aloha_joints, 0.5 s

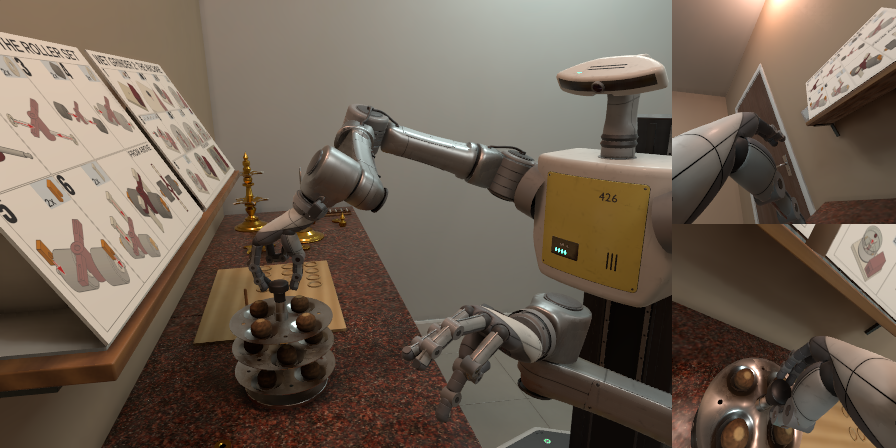R joints 104 53 -96 100 73 -87 112, 733 -205 217, 0 0 -100, 73 -68 0, 38, tips 14 23 134, 26 78 136, 6 78 135, -10 43 70. L joints 41 47 -47 115 -33 -71 94, 722 214 237, 89 2 -46, -44 -23 -87, 104, tips 9 10 133, 25 -111 135, 7 -113 136, -11 -44 71. Torso joints 579. Base. Camera 1027 575 558, -46 -85 -27, -87 49 -5
[0.716, 0.821, -0.829, 2.005, -0.583, -1.244, 1.639, 1.00, 0.009, 0.010, 0.133, 0.025, -0.111, 0.135, 0.007, -0.113, 0.136, -0.011, -0.044, 0.071, 1.813, 0.924, -1.681, 1.744, 1.282, -1.517, 1.949, 0.37, 0.014, 0.023, 0.134, 0.026, 0.078, 0.136, 0.006, 0.078, 0.135, -0.010, 0.043, 0.070, 0.579, 0.000, 0.000, 0.000]

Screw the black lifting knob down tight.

[0.716, 0.820, -0.829, 2.003, -0.583, -1.244, 1.639, 1.00, 0.009, 0.010, 0.133, 0.026, -0.113, 0.135, 0.006, -0.113, 0.136, -0.011, -0.044, 0.071, 1.723, 1.145, -1.609, 1.811, 1.364, -0.898, 0.878, 0.37, 0.014, 0.023, 0.134, 0.026, 0.078, 0.136, 0.006, 0.078, 0.135, -0.010, 0.043, 0.071, 0.579, 0.000, 0.000, 0.000]
